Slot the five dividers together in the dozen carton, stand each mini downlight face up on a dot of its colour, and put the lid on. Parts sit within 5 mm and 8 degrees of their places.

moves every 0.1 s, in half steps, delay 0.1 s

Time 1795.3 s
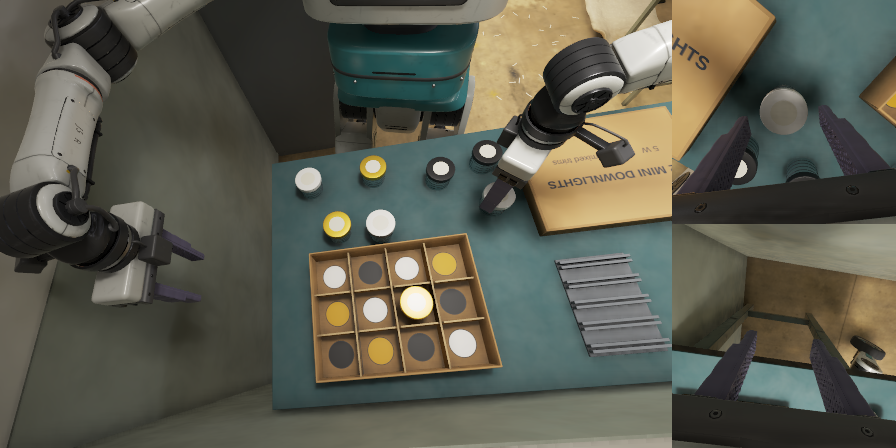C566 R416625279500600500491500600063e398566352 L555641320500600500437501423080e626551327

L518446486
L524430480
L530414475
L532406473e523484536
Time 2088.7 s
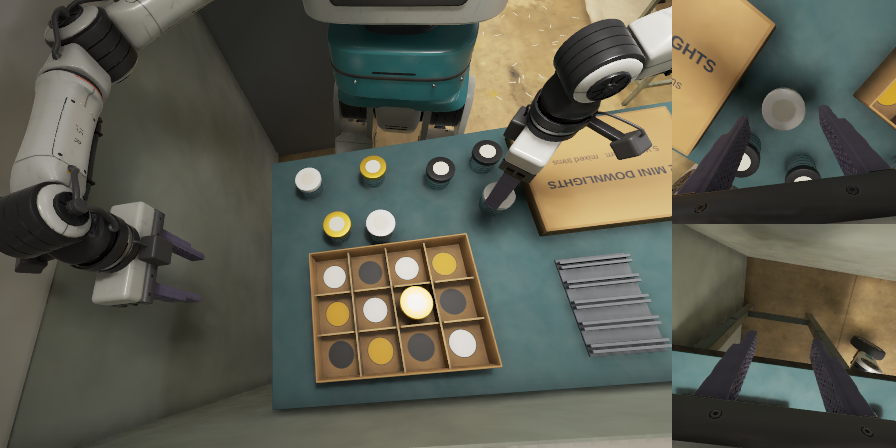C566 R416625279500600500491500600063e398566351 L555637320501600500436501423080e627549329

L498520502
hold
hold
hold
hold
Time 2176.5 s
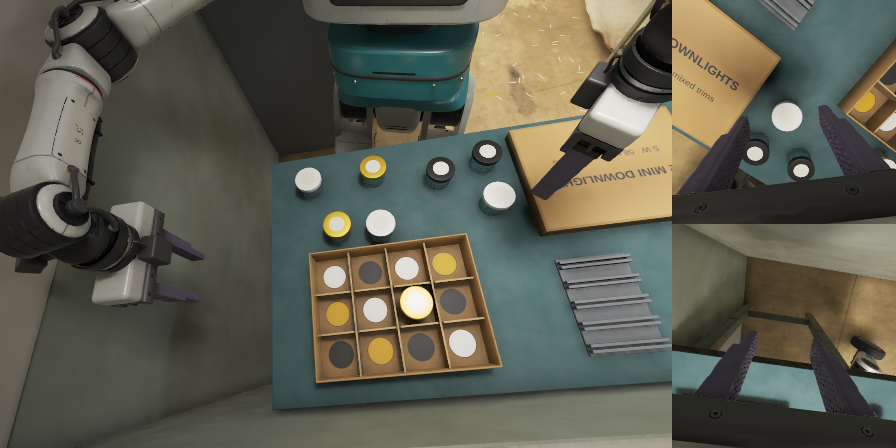C566 R416625279500600500491500600063e398566352 L565611312500600500436500423080e635547340

L506482496
L502494498
hold
hold
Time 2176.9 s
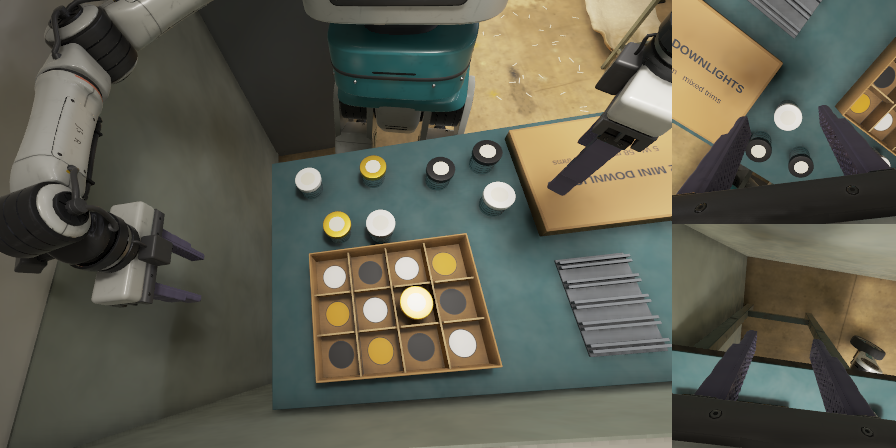C566 R416625279500600500491500600063e398566352 L566606310500600500436500423080e635546340

L494516504
L486534510
L476554518
L470570525
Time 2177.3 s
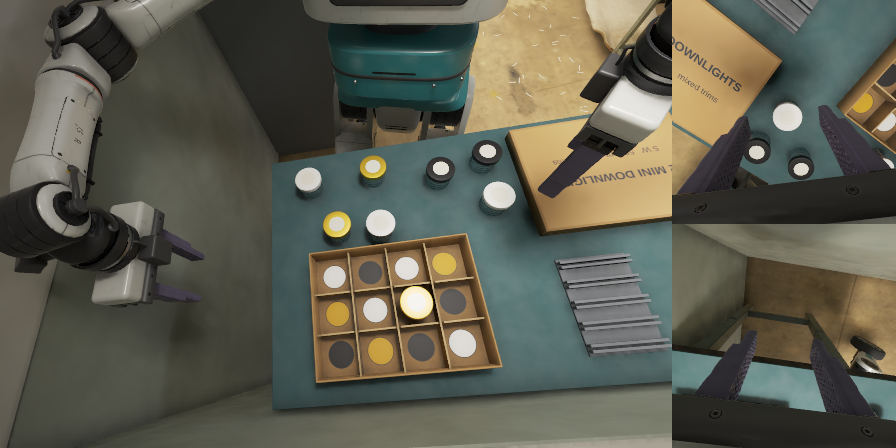C566 R416625279500600500491500600063e398566351 L564611312500600500436500423080e634547339

L466584529e482504472
L467592531e475504466
L470586525
L478574518
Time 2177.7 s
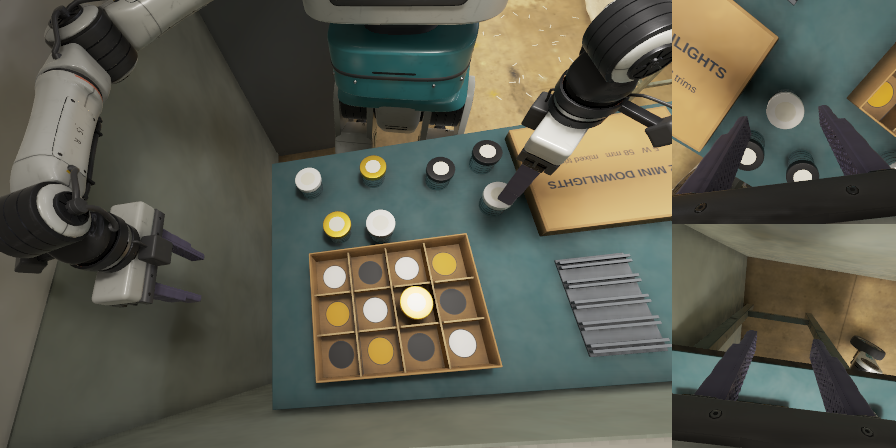C566 R416625279500600500491500600063e398566351 L557629318501600500436501423080e630548333

L488556510
L494538504
L498518500
L500506500
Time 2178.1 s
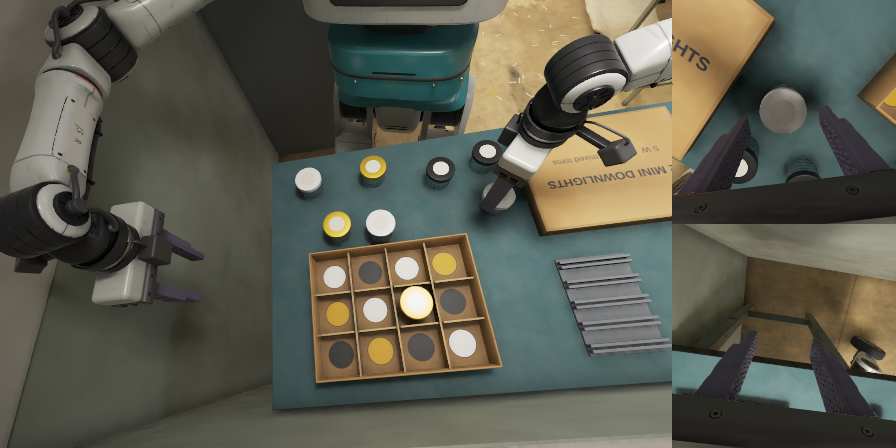C566 R416625279500600500491500600063e398566351 L555641320500600500436500423080e626551327

hold
hold
L506484496
L512466492
L518446484
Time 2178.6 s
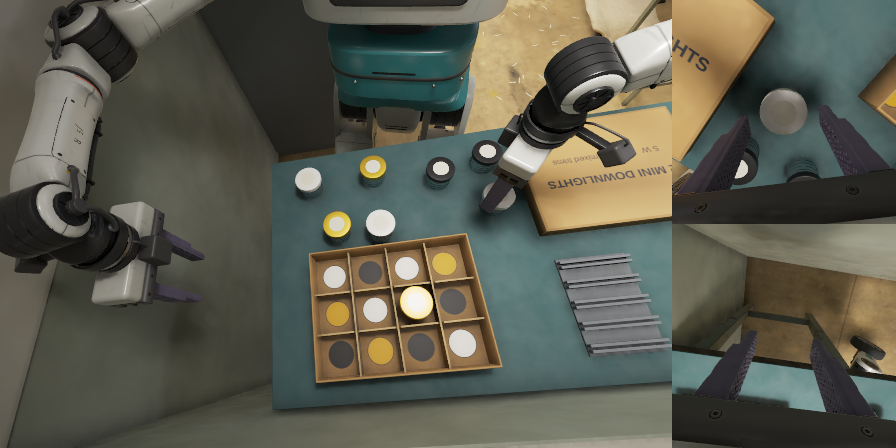C566 R416625279500600500491500600063e398566351 L555640320500600500436500423080e627551328

L522430480e525484534
L528414476e525482538
L532406473e521486534
L530412475e516488528
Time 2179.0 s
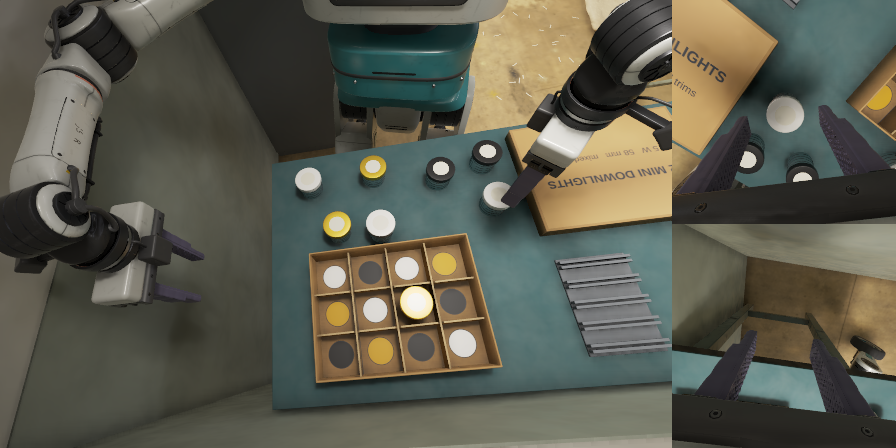C566 R416625279500600500491500600063e398566351 L560625315500600500436500423080e632549335

L526426480e508488518
L520446486e502490510
L512464490
L506482494
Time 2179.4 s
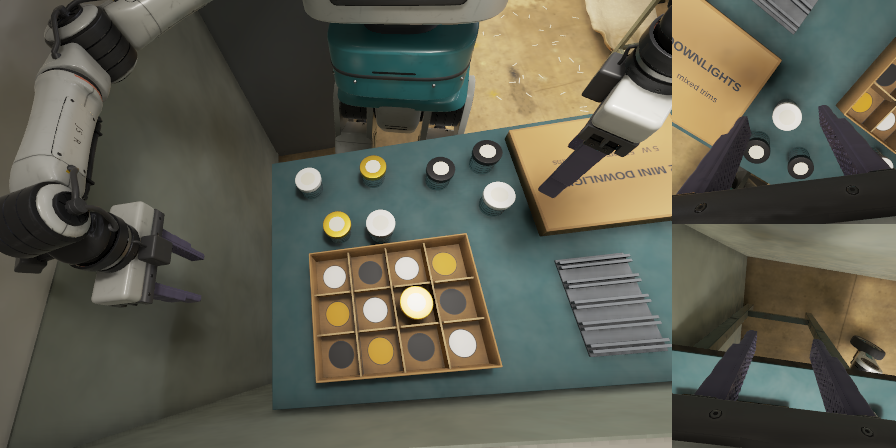C566 R416625279500600500491500600063e398566352 L566608311500600500436500423080e635546340

hold
hold
hold
L494516506
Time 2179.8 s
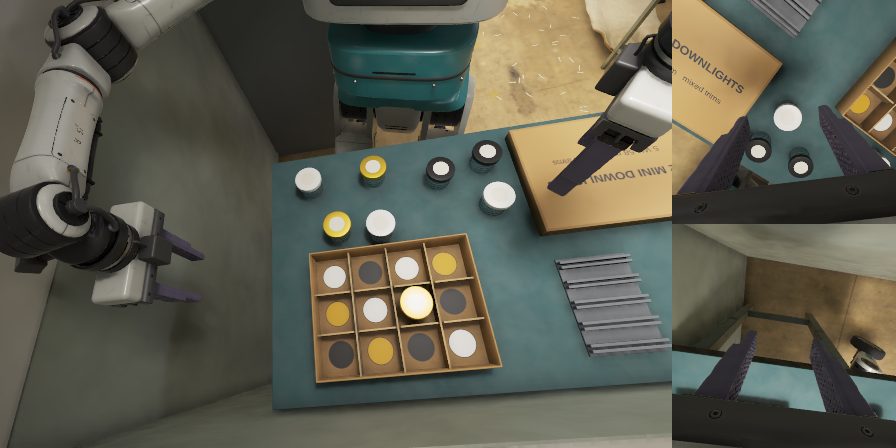C566 R416625279500600500491500600063e398566352 L566606310500600500436500423080e635546340

L486534512
L478554518
L470570525
L466584529e482504472
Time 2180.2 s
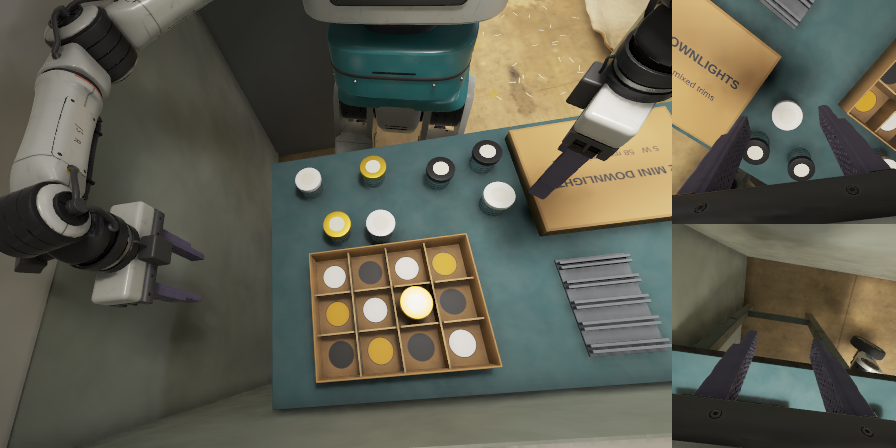C566 R416625279500600500491500600063e398566352 L563615313500600500436500423080e634547338

L464592529e475504464
L470586525e477510464
L478574518
L488556510
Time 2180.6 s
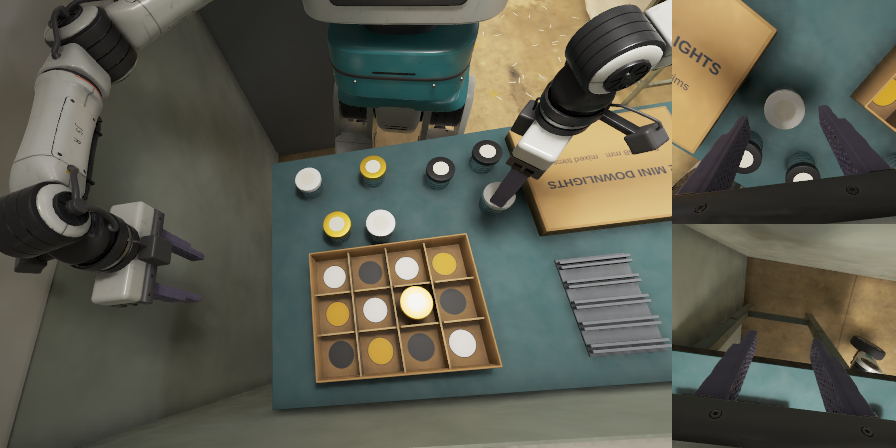C566 R416625279500600500491500600063e398566351 L556634319501600500436500423080e629548331

L494538504
L498518502
L500506500
hold
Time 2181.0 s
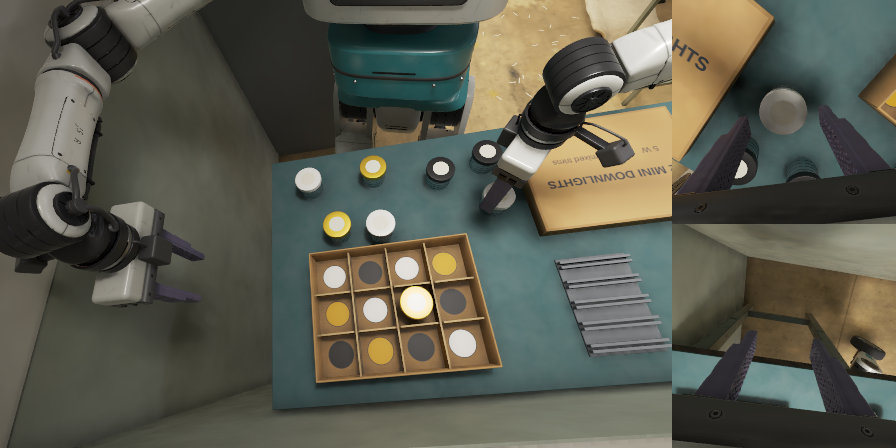C566 R416625279500600500491500600063e398566351 L555641320500600500436500423080e626551327

hold
L506484496
L512466492
L518446486
L522430480
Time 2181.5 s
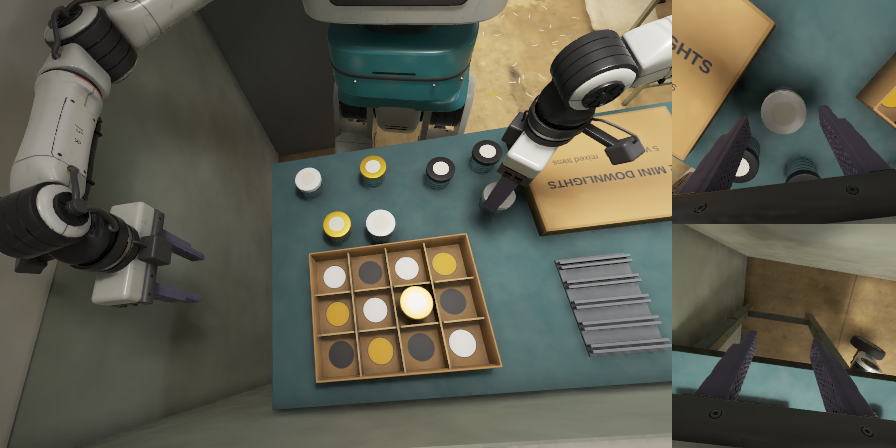C566 R416625279500600500491500600063e398566352 L556637319500600500436500423080e628551329

L528414476e525482538
L532406473e523480538
L530412475
L526426480
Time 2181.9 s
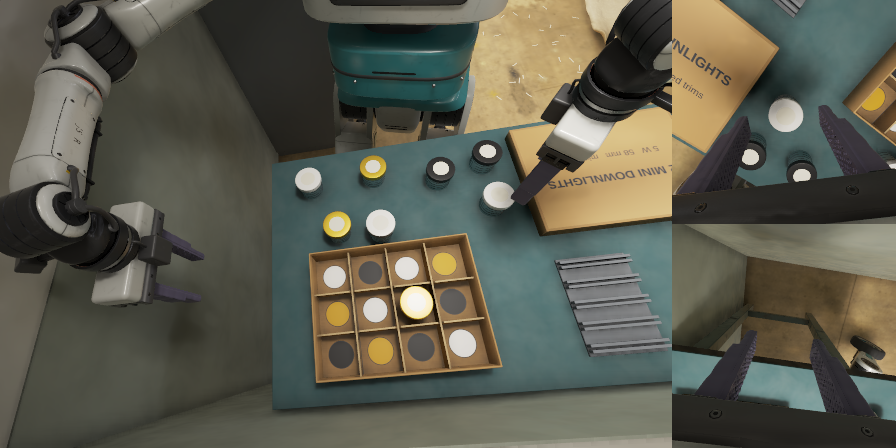C566 R416625279500600500491500600063e398566352 L562619314499600500436499423080e634548337

L520446484
L512464490
L506482496
hold
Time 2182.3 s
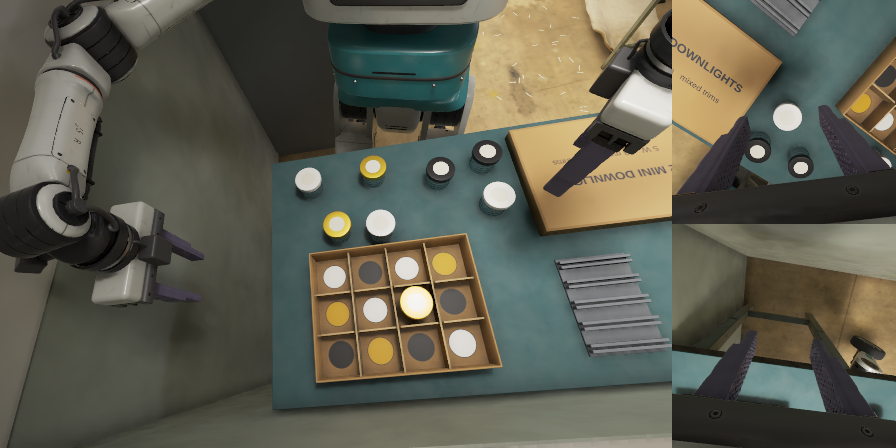C566 R416625279500600500491500600063e398566352 L566607311500600500436500423080e635546340

hold
hold
L494516504
L486532510
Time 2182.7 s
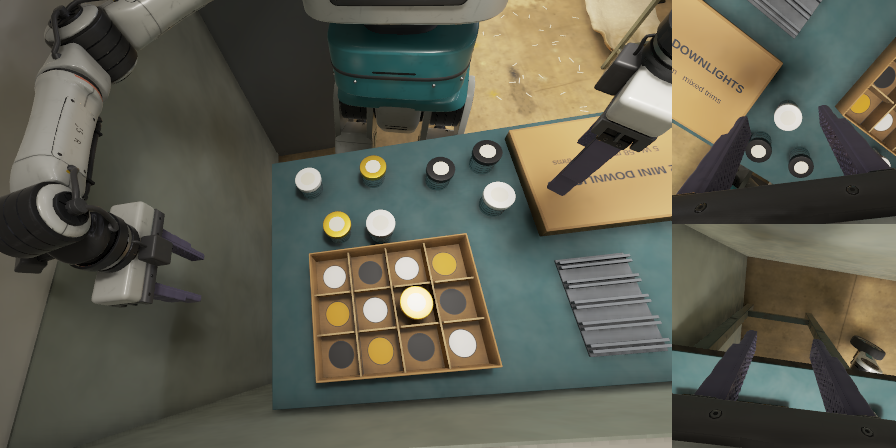C566 R416625279500600500491500600063e398566352 L566606310500600500436500423080e635546340

L478552518
L470570525e488502480
L466586529e482502472
L464592529e477506464
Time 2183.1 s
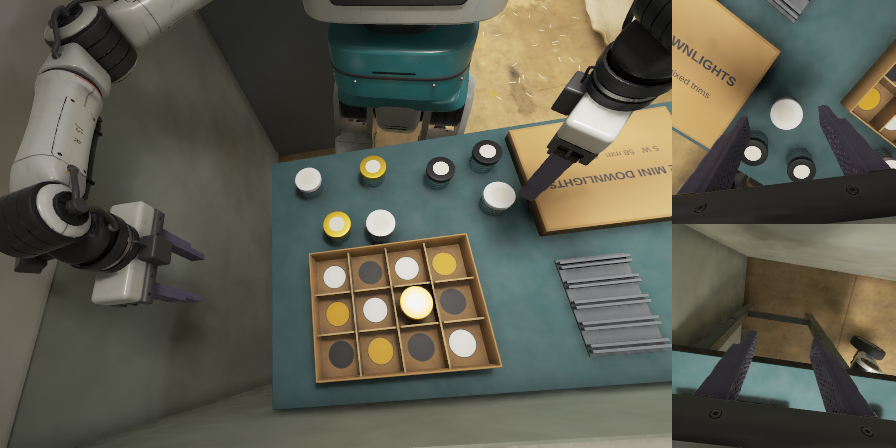C566 R416625279500600500491500600063e398566352 L561619315501600500436500423080e633547337

L470586525
L478574518
L488556510
L494538504
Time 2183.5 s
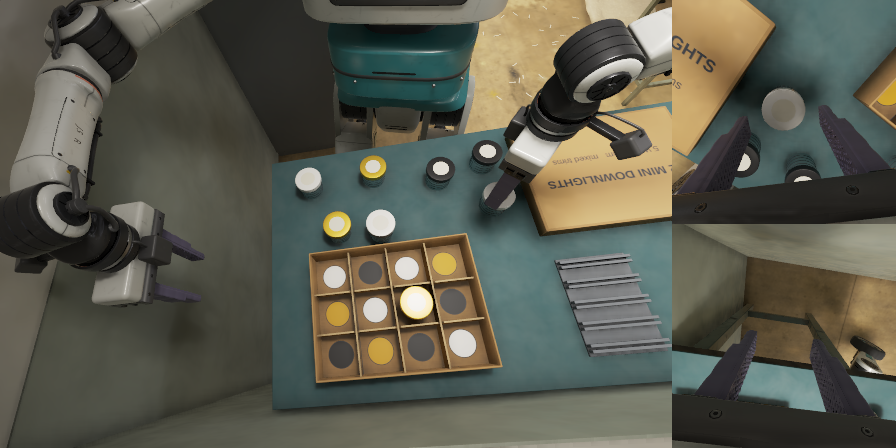C566 R416625279500600500491500600063e398566351 L555637320501600500436501423080e627549329

L498520502
hold
hold
hold
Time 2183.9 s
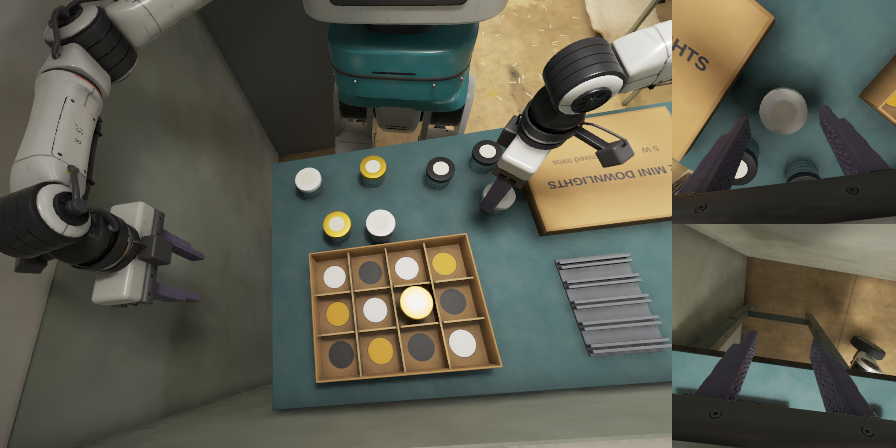C566 R416625279500600500491500600063e398566351 L555641320500600500436500423080e626551327

hold
L504484494
L510466490
L518448486
L524430482e529484538
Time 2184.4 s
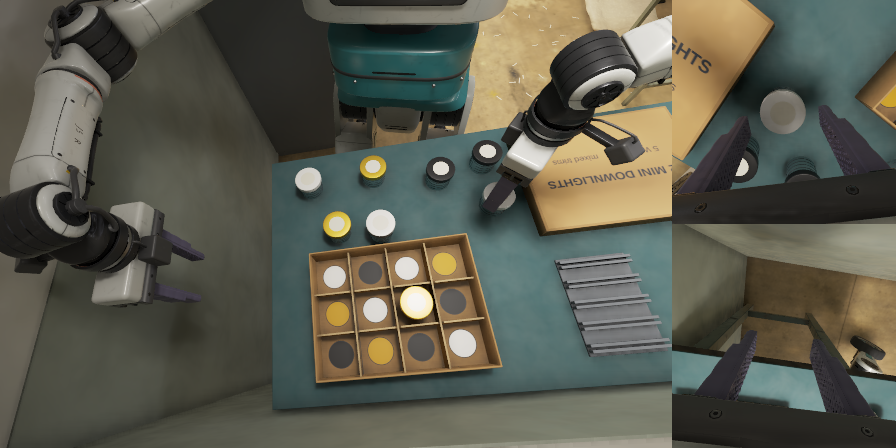C566 R416625279500600500491500600063e398566352 L556637319500600500436500423080e628550329

L530414475e527482540
L532406473e523486536
L530412475e514486528
L526426480
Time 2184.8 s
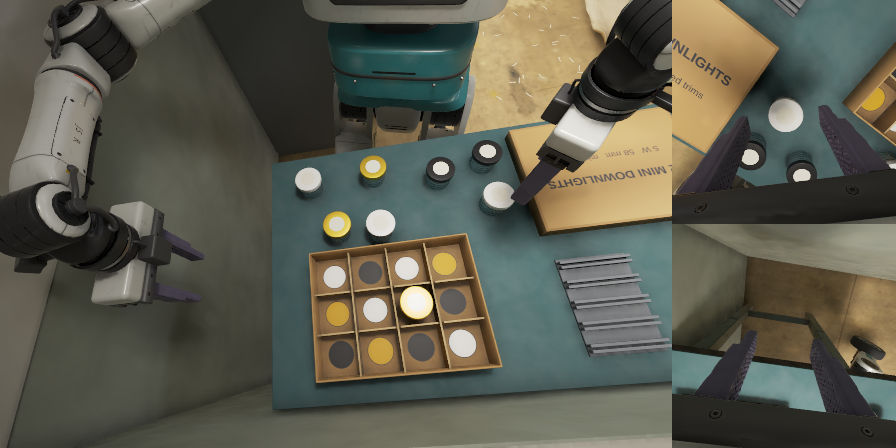C566 R416625279500600500491500600063e398566352 L562619314499600500436499423080e634548337

L518444484
L512464490
L506482494
hold
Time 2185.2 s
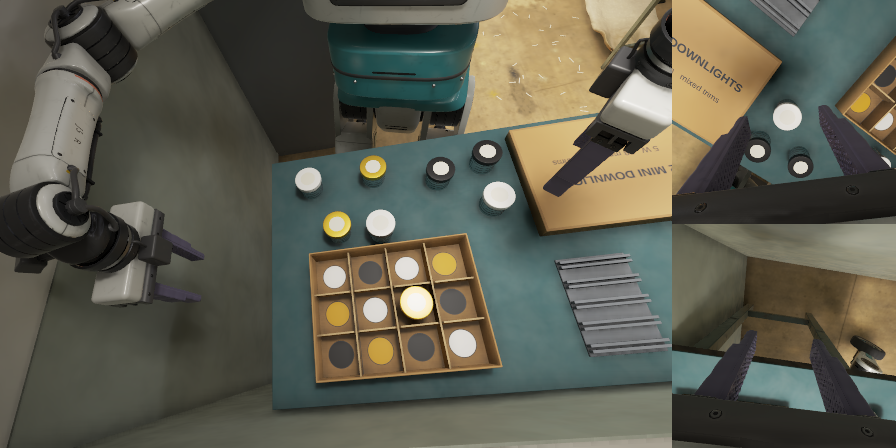C566 R416625279500600500491500600063e398566352 L566606310500600500436500423080e635546340

hold
hold
hold
L494516506
L486534512
